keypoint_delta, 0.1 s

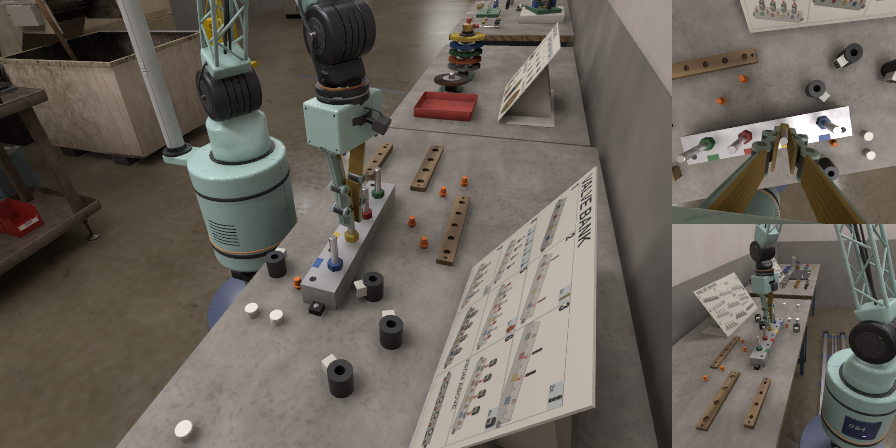R -4 464 674, 0 100 0, -66 0 -75, 14. Base. Camera 582, -4 59 81, 100 7 0

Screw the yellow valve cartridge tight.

R500500500495500484505500516 B500500500
